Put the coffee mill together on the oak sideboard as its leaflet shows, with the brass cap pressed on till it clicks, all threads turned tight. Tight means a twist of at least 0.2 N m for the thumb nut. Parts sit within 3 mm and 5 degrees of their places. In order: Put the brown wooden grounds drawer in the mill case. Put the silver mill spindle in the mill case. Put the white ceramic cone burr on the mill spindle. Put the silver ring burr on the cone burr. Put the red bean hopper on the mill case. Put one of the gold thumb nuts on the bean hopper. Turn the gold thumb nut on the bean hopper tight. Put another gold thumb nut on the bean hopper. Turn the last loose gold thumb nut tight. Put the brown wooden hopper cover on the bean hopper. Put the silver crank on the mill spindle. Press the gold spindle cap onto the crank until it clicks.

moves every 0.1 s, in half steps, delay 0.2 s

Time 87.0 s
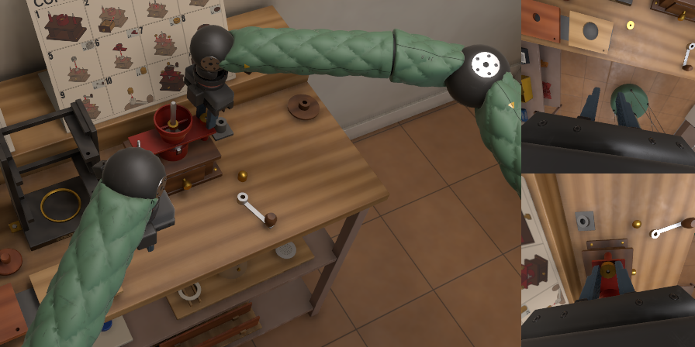C555 R504788478499600499561500421026e630718460 L478756380499600500588501547030e449744265

R501498497500600500500
R501498497500606500500
R501496497500604500500
R501496497500606500500
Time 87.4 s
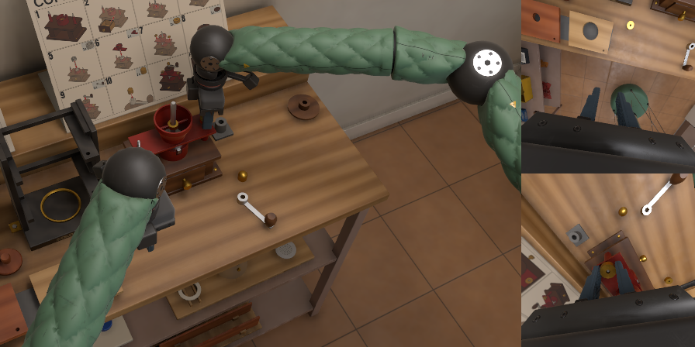C555 R504788478499600500500500400026e629713458 L478756380499600500588501547030e449744266

R501496497500602500500
R501496497500604500500
R501496497500604500500e473488477
R501496497500604500500
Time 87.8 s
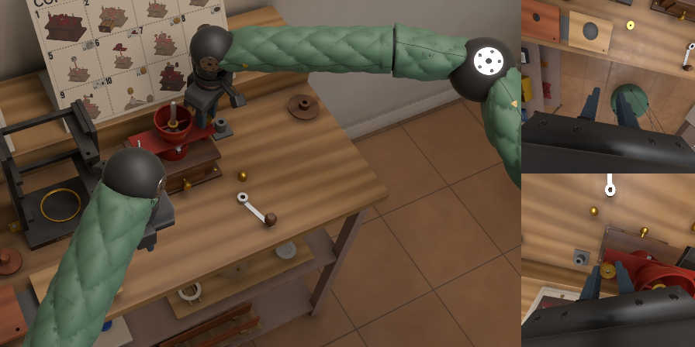C555 R504788478500600500431500427026e627708456 L478756380499600500588501547030e449744266

R501496496500604500500
R501496496500606500500
R501496496500606500500
R501496496500604500500e470486472
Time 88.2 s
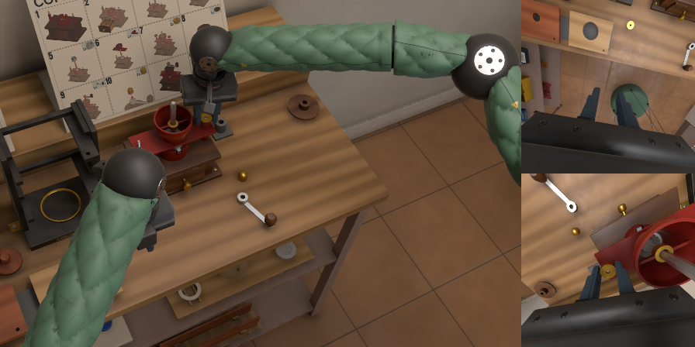C555 R504788478500600500401500485026e626703453 L478756380499600500588500547030e449744266

R501496496500606500500
R501496496500604500500
R501496496500602500500
R501496496501598502500e480512492
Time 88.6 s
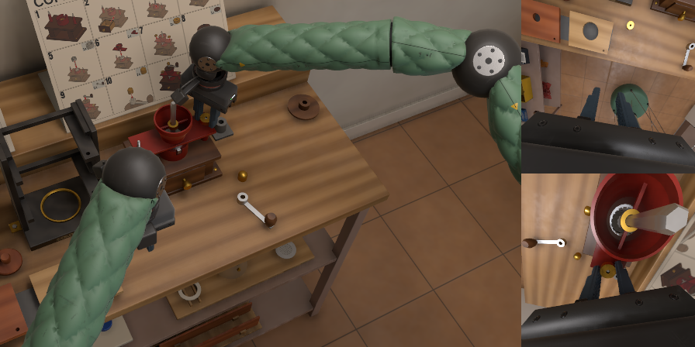C555 R504788478500600500423500564026e622696446 L478756380499600500588501547030e449744265

R501494496499584503500
R501494497499550503500
R501494496498520501500
hold
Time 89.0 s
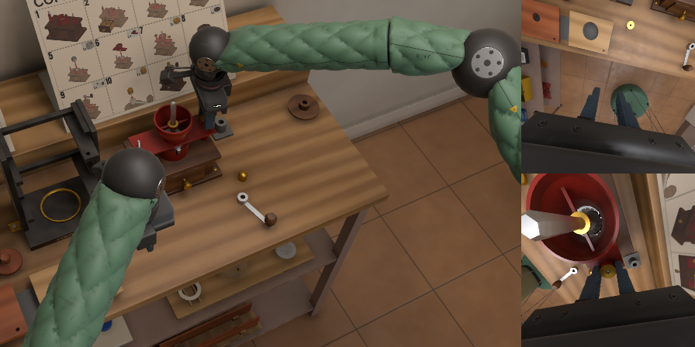C555 R504788478500600501472500596026e622694445 L478756380499600500588500547030e449744266

hold
R501496497501484502510
R501496497501464502508
R501496497500432500500
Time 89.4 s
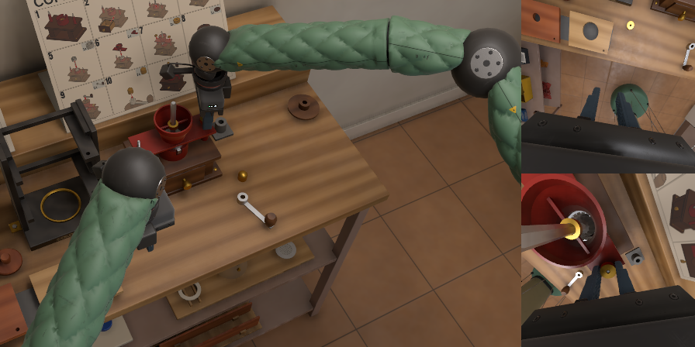C555 R504788478500600500480500598026e621694445 L478756380499600500588501547030e449744266

R501498497500406500500
R504498499500390500500
R504498501498390501500
R504496501500388500500
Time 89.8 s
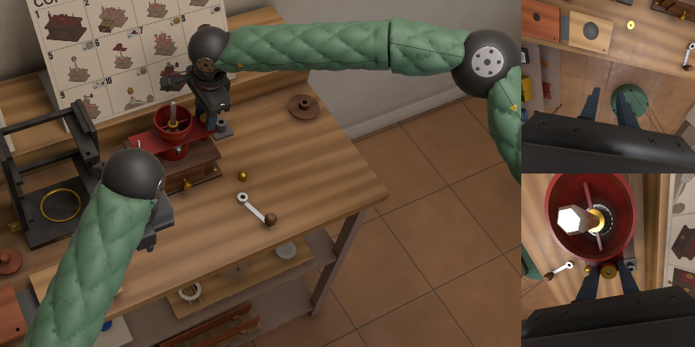C555 R503788478500600501433500574034e624699449 L478756380499600500588500547030e449744266

R504498499500388500500
R503496497500390500500e490542514
R502496499500388500500
R502496499500388500500
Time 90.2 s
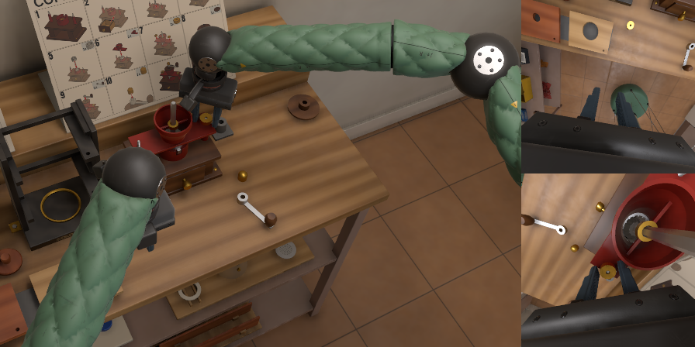C555 R503788478500600500400500504034e626706454 L478756380499600500588501547030e449744266

R504500499500388500500
R504498499500388500500
R503496497501386502500
R504496499500390500500e487536504
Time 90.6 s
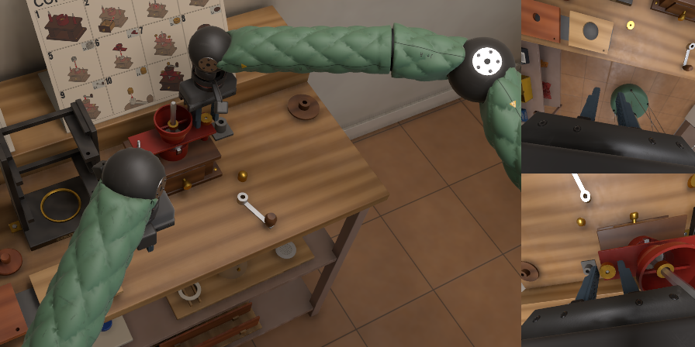C555 R503788478500600500421500439034e628710457 L478756380499600500588500547030e449744265

R502496499500388500500
R502498499500386500500
R504498499500388500500
R504496499500388500500
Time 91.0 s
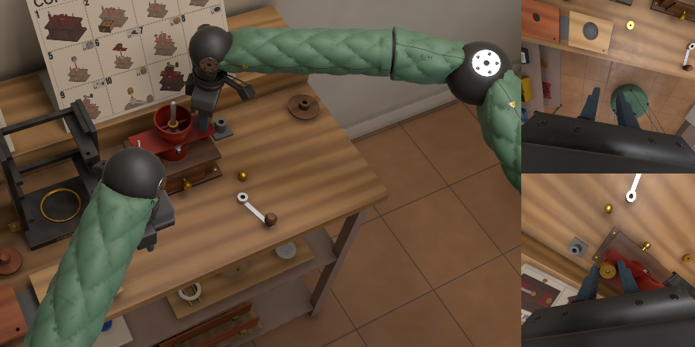C555 R503788478500600500500500400034e629717460 L478756380499600500588500547030e449744265

R501496497500390500500
R501496497500388500500e485532499
R504498499500390500500
R504496499500388500500
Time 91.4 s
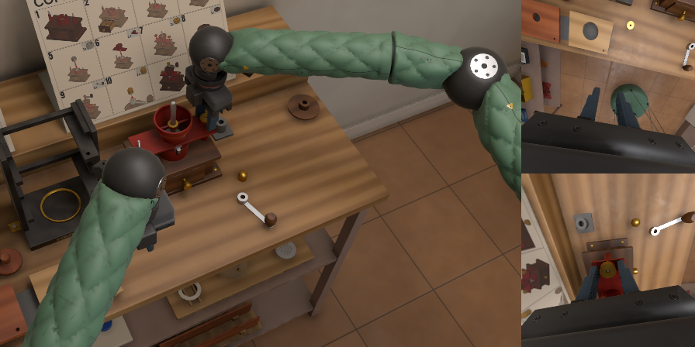C555 R503788478500600500572500431034e630721461 L478756380499600500588501547030e449744265

R504496499500390500500
R502496499500388500500e482524496
R502498499500388500500
R502498499500388500500
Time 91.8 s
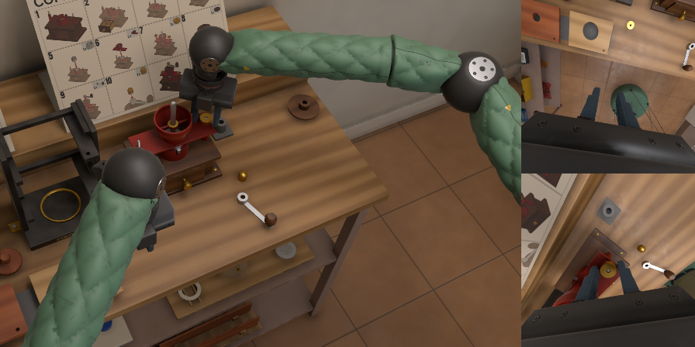C555 R503788478500600500600500494034e630725463 L478756380499600500588500547030e449744266

R504498499500390500500
R504496499500386500500
R504496499500398500483
R503496497500448500500
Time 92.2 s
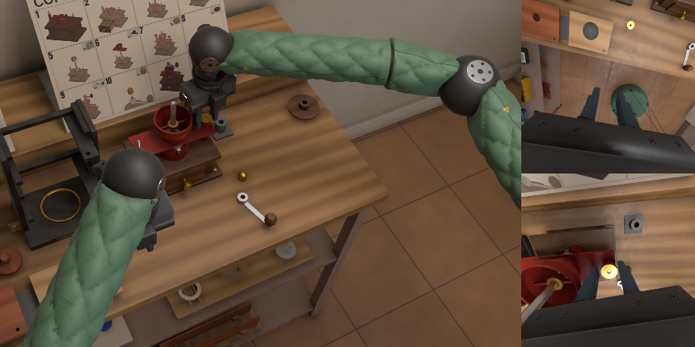C555 R503788478500600500574500568034e630728463 L478756380499600500588500547030e449744265

R502496499502508499500
R502496499502562499500
R501496497500594500500e481494487
R501496497501608502500
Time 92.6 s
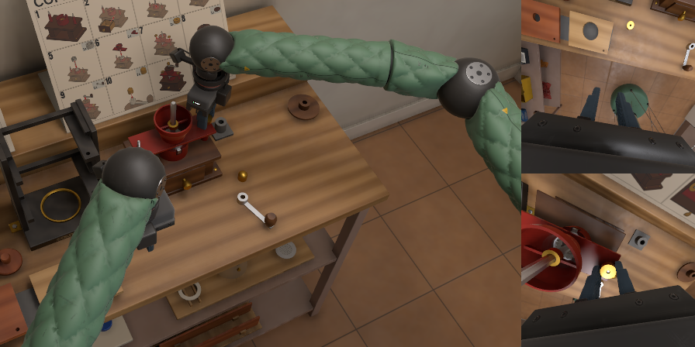C555 R504788478500600500542500591026e630730464 L478756380499600500588501547030e449744266

R501496497501612502500
R501496497500612500500
R501496497498612501500
R501496496501610502500e484494489
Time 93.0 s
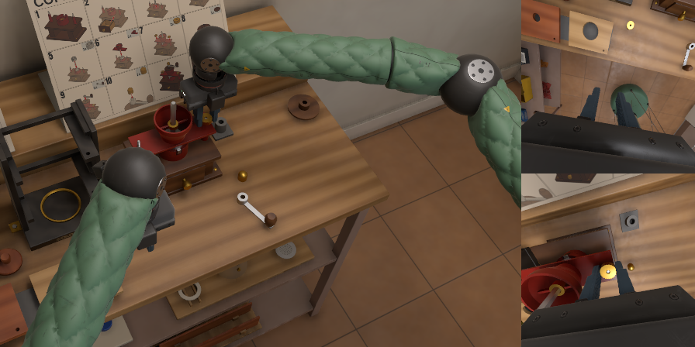C555 R504788478500600500596500530026e630726463 L478756380499600500588501547030e449744265

R501496497501610502500
R501496496501610502500
R501496497500612500500e480492486
R501496497500612500500
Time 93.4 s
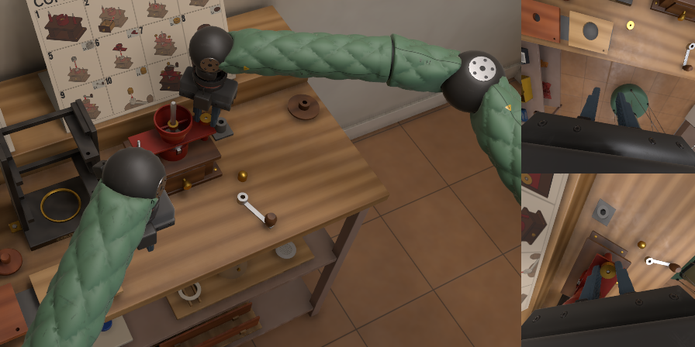C555 R504788478500600500588500452026e630722462 L478756380499600500588501547030e449744265

R501496497501612502500
R501496497501610502500e480488486
R501496497501612502500
R501496497500612500500
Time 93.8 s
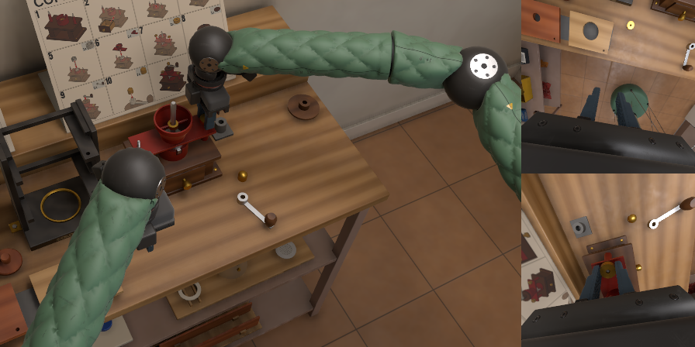C555 R503788478500600500527500404026e629717460 L478756380499600500588500547030e449744265

R503496497500610500500
R503496497500612500500
R503496497500610500500e477486480
R503496497500612500500
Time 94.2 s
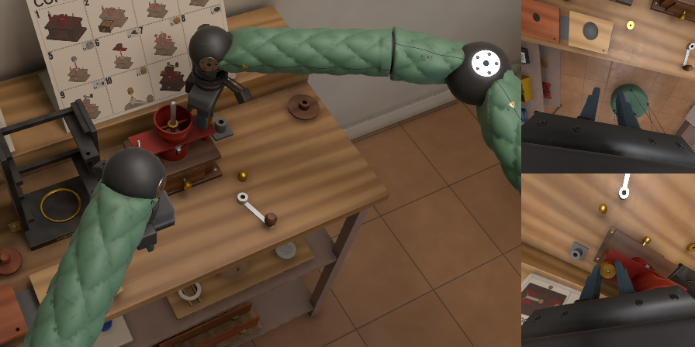C555 R503788478500600500457500410026e629714458 L478756380499600500588501547030e449744265

R503496495500612500500
R501496496500610500500
R501494496500610500500
R501494496500610500500e472486474
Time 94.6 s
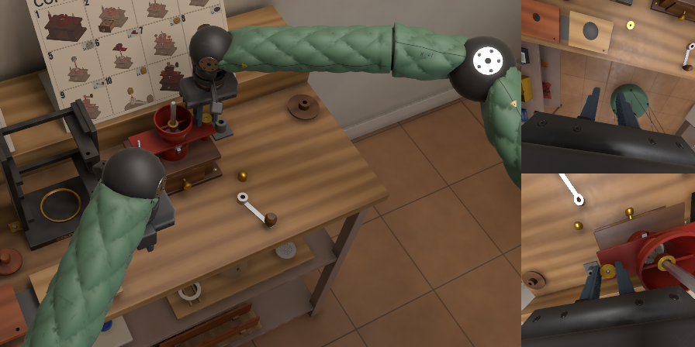C555 R504788478500600500405500468026e627708456 L478756380499600500588501547030e449744265

R501494496500610500500
R501494496500610500500
R501494496500614500500
R501494496500614500500
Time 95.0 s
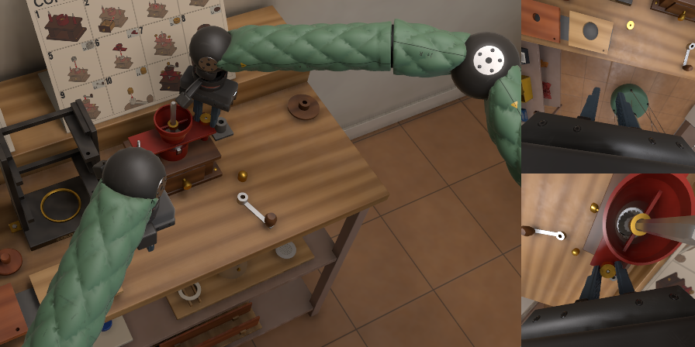C555 R504788478500600500411500545026e625702451 L478756380499600500588501547030e449744265

R501494496500604500500
R501494496501566502500
R501494496501528502500
hold
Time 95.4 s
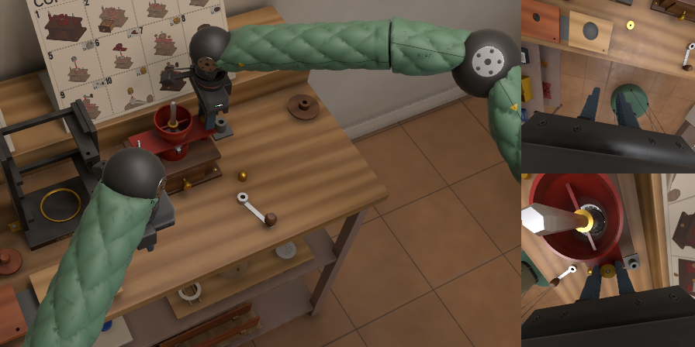C555 R504788478500600500476500597026e622695446 L478756380499600500588500547030e449744266

hold
R499496496500484500510
R499496496500464500509
R499496496501432502500
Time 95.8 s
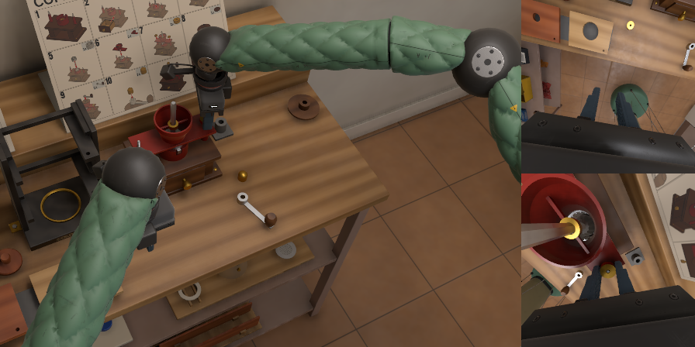C555 R504788478500600500481500598026e622695446 L478756380499600500588501547030e449744266

R502498499501404502500e496542520
R504498501500392500500
R504496501500390500500
R504496501500388500500
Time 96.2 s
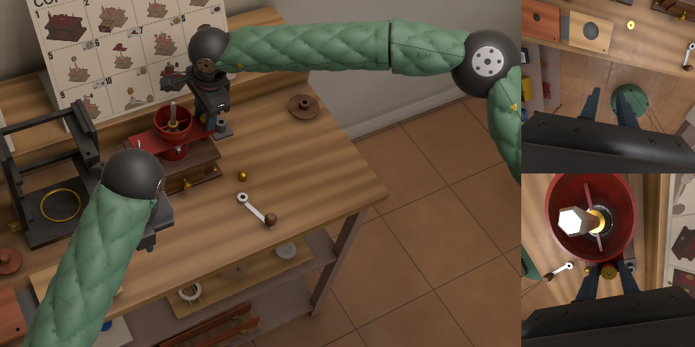C555 R503788478500600501433499574035e624700450 L478756380499600500588500547030e449744266

R504498499500388500500
R503496497500388500500
R504498499500388500500e489542512
R504498499500390500500
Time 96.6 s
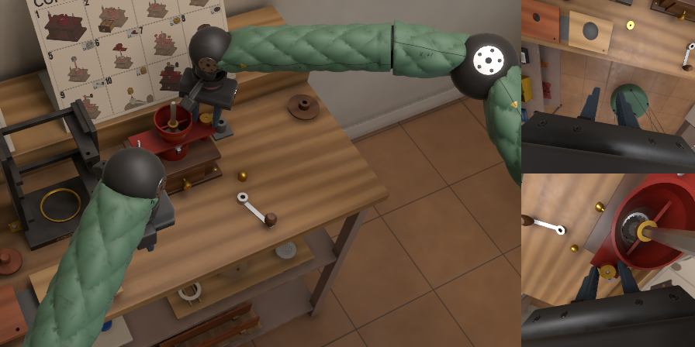C555 R503788478500600500401500514035e626705453 L478756380499600500588501547030e449744266

R501496497500386500500
R504496499500386500500
R504498499500388500500
R504498499500388500500
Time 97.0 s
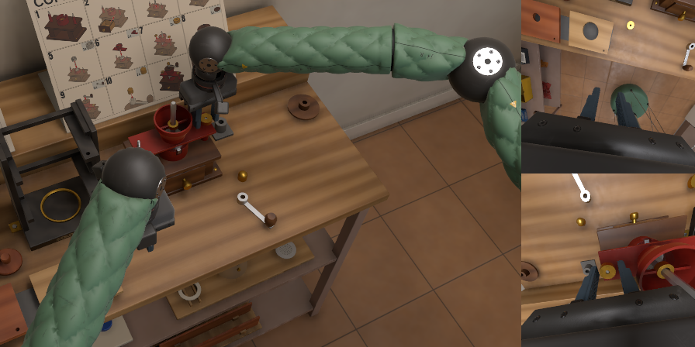C555 R503788478500600500428500431035e628712458 L478756380499600500588500547030e449744266

R502496499500388500500
R502496499500388500500e484534501
R501496497501390502500
R503498497500390500500
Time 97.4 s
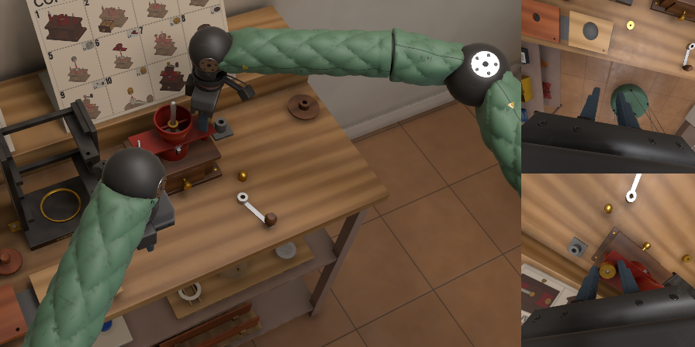C555 R503788478500600500501500400035e629717460 L478756380499600500588500547030e449744266

R504498499500388500500
R502496499500388500500
R502496499500386500500
R504498499500388500500e482526498
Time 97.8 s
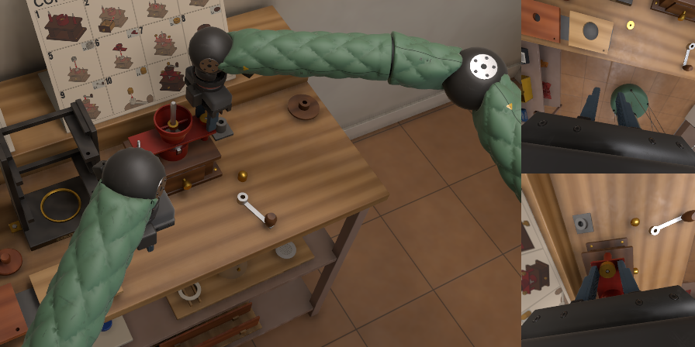C555 R503788478500600500572500430035e630722462 L478756380499600500588500547030e449744266

R504498499500390500500
R504496499500388500500
R504496499500388500500
R504496499500388500500
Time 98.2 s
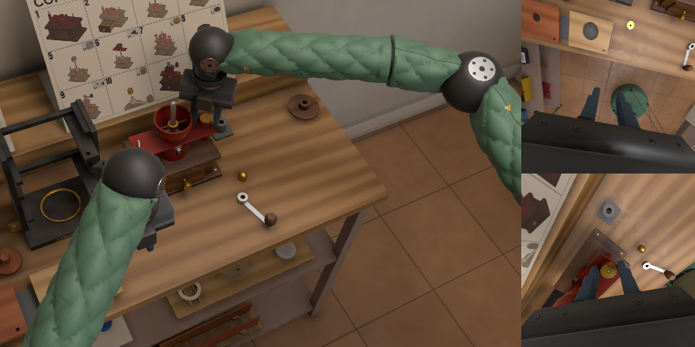C555 R503788478500600500600500504035e630725463 L478756380499600500588500547030e449744265

R502496499500388500500
R502498499500390500500
R503498497500398500483e481518494
R504496499500446500500
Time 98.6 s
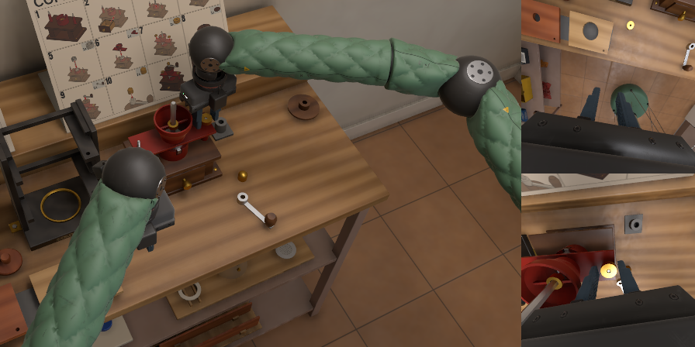C555 R503788478500600500574500568035e630728463 L478756380499600500588501547030e449744266

R504494499500508500500
R501494497500562500500
R501494497500594500500
R501494497501608502500
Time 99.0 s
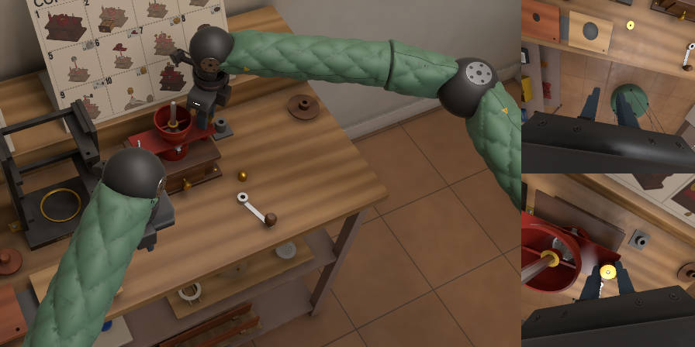C555 R504788478500600500548500588026e630729463 L478756380499600500588501547030e449744266

R501494497501614502500
R501494497500612500500
R501494497500614500500e483492487
R501494497501612502500
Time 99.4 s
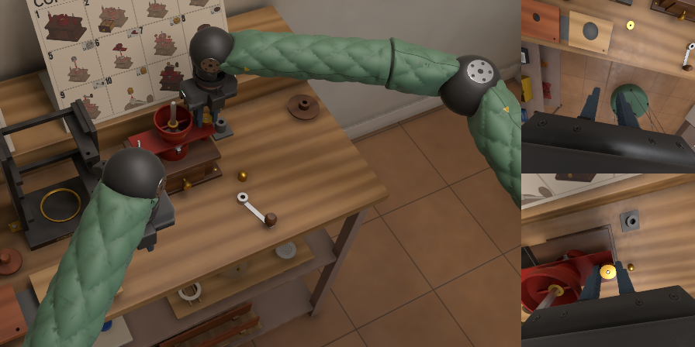C555 R504788478500600500595500530026e630726463 L478756380499600500588501547030e449744265

R501494497501610502500
R501494497501610502500
R501494497500612500500e478490484
R501494497500612500500
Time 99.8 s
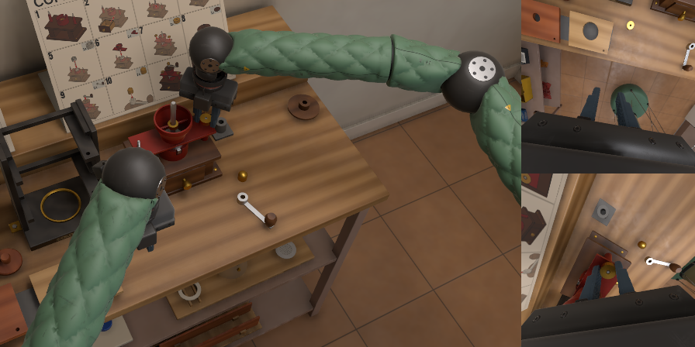C555 R504788478500600500592500461026e630723462 L478756380499600500588500547030e449744265

R501494497501614502500
R501494497501610502500
R501494497501612502500
R501494497500612500500e479486482
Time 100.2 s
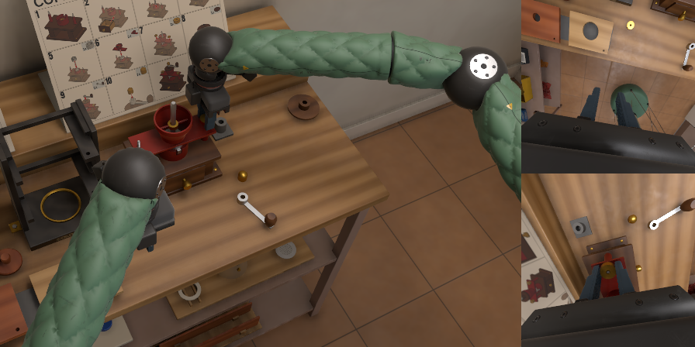C555 R504788478500600500526500404026e629718460 L478756380499600500588500547030e449744265

R501494497500614500500
R501494497500610500500
R501494497500612500500
R501494497500612500500
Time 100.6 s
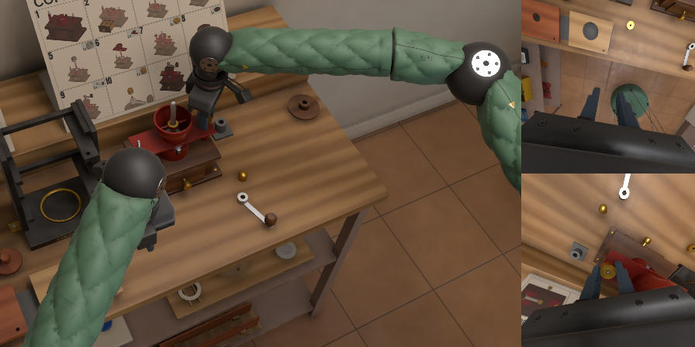C555 R504788478500600500449500414026e628713458 L478756380499600500588501547030e449744265

R501494497500612500500e473484477
R501494497502610499500
R501494497502610499500
R501494497500612500500
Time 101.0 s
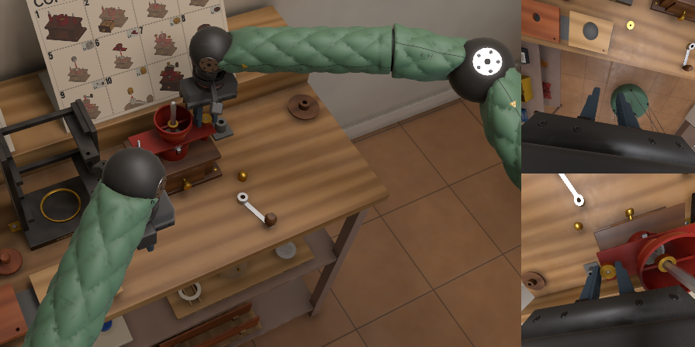C555 R504788478500600499403500477026e627707455 L478756380499600500588501547030e449744265

R501494497501614502500
R501494497501612502500
R501494497500612500500
R501494497500610500500
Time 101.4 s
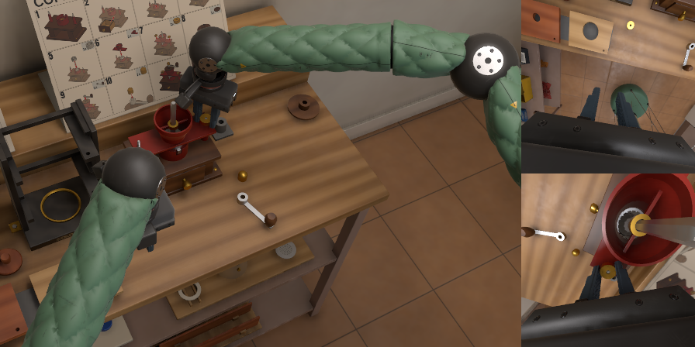C555 R504788478500600500416500555026e625701451 L478756380499600500588501547030e449744266

R501494497500602500500e467488471
R501494497500566500500
hold
hold
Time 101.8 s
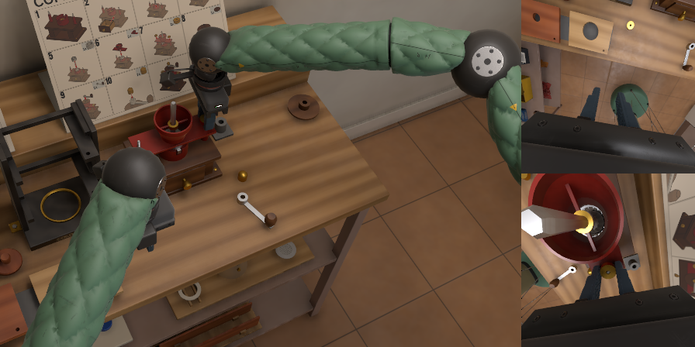C555 R504789478500600500476500597026e622696446 L478756380499600500588501547030e449744266

hold
R501494497501484502510
R501494497501466502509
R501494497500432500500
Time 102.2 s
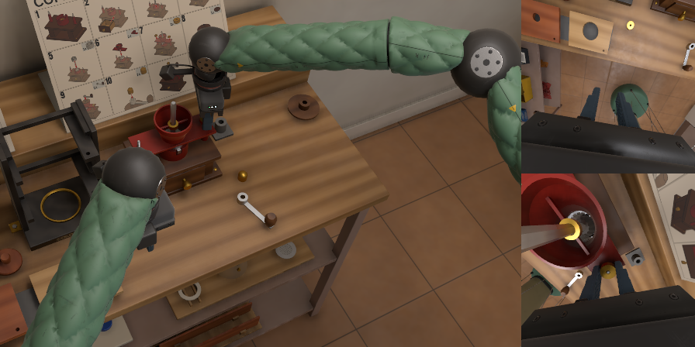C555 R504789478500600500480500598026e622696446 L478756380499600500588501547030e449744266

R503496497500404500500
R504500501500392500500
R505498503500386500500
R504498499500388500500
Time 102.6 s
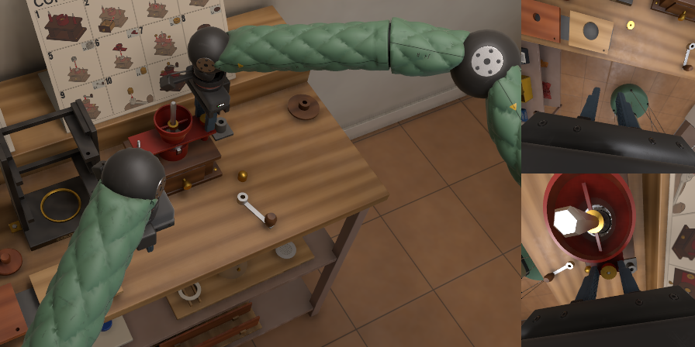C555 R503788477500600500434500575035e624701450 L478756380499600500588500547030e449744265

R503496497500390500500
R503496497500388500500e492544513
R502496499500388500500
R502498499500390500500
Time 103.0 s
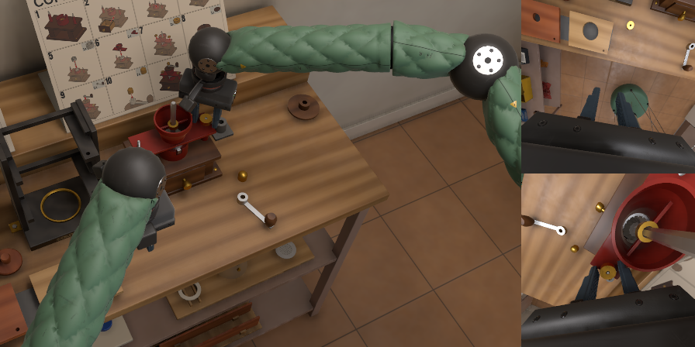C555 R503788478500600500400500503035e627707455 L478756380499600500588500547030e449744265

R504498499500390500500
R504496499501386502500
R504496499500386500500e489538506
R504496499500388500500
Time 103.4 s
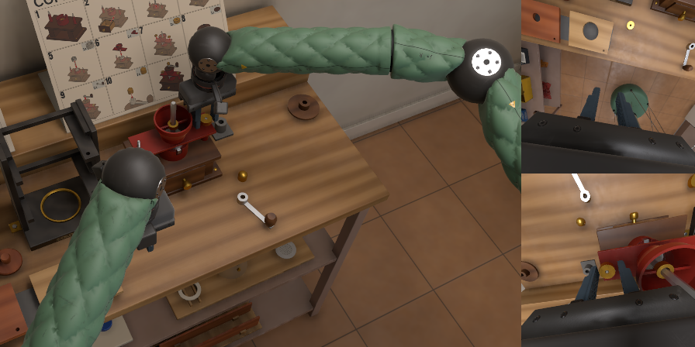C555 R503788478500600500428500431035e628713458 L478756380499600500588500547030e449744266

R501498497500388500500
R502498499500388500500
R502498499500388500500e485534501
R504496499500388500500
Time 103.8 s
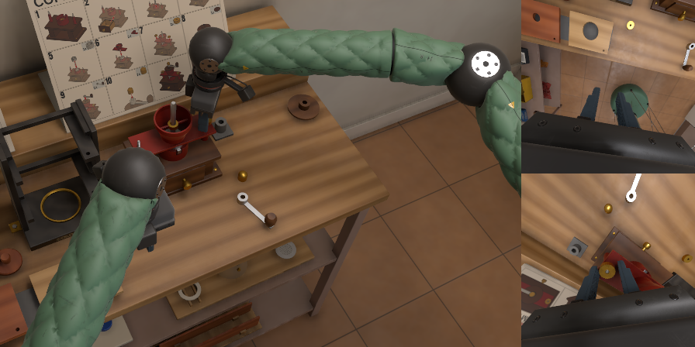C555 R503788478500600500500500400035e629718460 L478756380499600500588500547030e449744265

R504496499500388500500
R504496499500388500500
R502498499500388500500
R502496499500388500500
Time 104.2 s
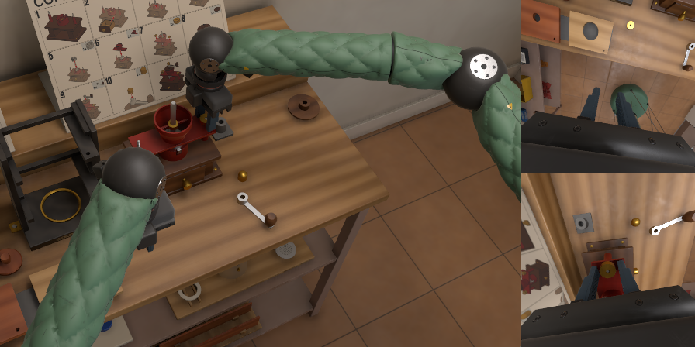C555 R503788478500600500572500431035e630722462 L478756380499600500588500547030e449744266

R504498499500390500500e482526498
R504496499500388500500
R504496499500390500500
R504496499500388500500
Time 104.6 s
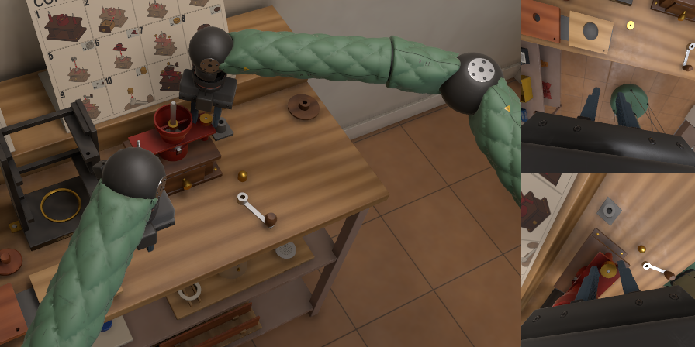C555 R503788478500600500600500504035e630726463 L478756380499600500588500547030e449744265

R502496499500388500500
R502498499500390500500
R501498497500398500482
R504496499502448499500e480510492
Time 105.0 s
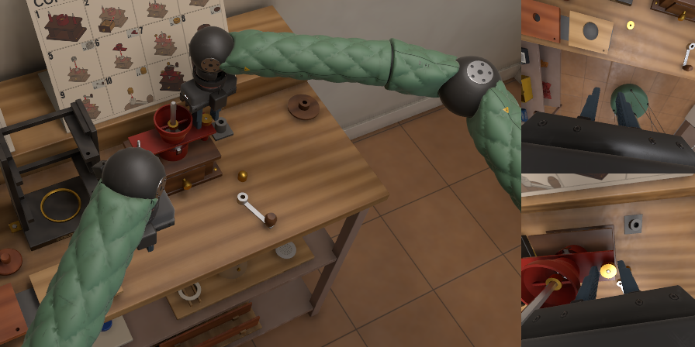C555 R503788478500600500567500575035e630730464 L478756380499600500588501547030e449744265

R503496497500506500500
R503496497500560500500
R503496497500594500500
R503496497500610500500
